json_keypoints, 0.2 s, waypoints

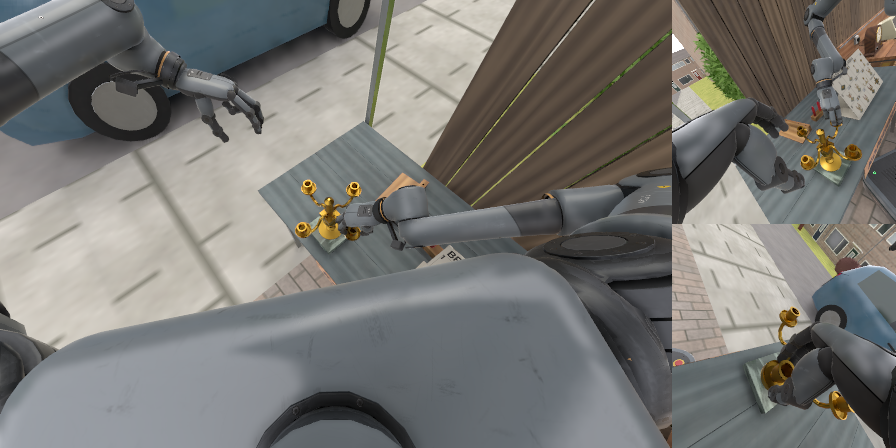R 350 -115 207, 4 1 -100, 41 91 2, 37, tips 17 20 124, 26 73 125, 6 73 124, -13 40 66. L 553 128 447, -25 -19 -95, 0 98 -20, 67, tips 17 -5 124, 27 -88 125, 6 -88 125, -13 -41 67. Base. Head -11 66. Camera 108 -12 834, 40 -8 -91, -19 -98 0
{"right": {"points": [345.8, -115.9, 326.9, 338.3, -140.8, 206.3, 361.7, -88.9, 207.6], "thumb": [16.9, 19.7, 123.9], "index": [25.9, 73.0, 124.6], "middle": [5.6, 73.5, 124.2], "ring": [-13.1, 39.9, 66.3]}, "left": {"points": [583.5, 150.8, 560.8, 553.0, 170.8, 438.5, 552.9, 85.4, 455.5], "thumb": [16.8, -4.6, 123.7], "index": [27.3, -88.2, 125.0], "middle": [5.6, -88.3, 124.7], "ring": [-13.1, -40.5, 66.7]}, "base": [0.0, 0.0, 0.000], "head": [-0.193, 1.152]}

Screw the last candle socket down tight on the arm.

{"right": {"points": [347.2, -117.9, 327.5, 347.5, -144.3, 207.0, 354.2, -87.9, 208.1], "thumb": [17.0, 19.9, 123.9], "index": [25.8, 73.1, 124.6], "ring": [-13.3, 40.0, 65.7]}, "left": {"points": [583.8, 151.2, 560.6, 553.2, 171.3, 438.3, 553.1, 85.6, 455.4], "thumb": [17.1, -4.6, 123.8], "index": [27.0, -88.4, 125.0], "middle": [5.6, -88.1, 124.7], "ring": [-13.2, -40.5, 66.8]}}
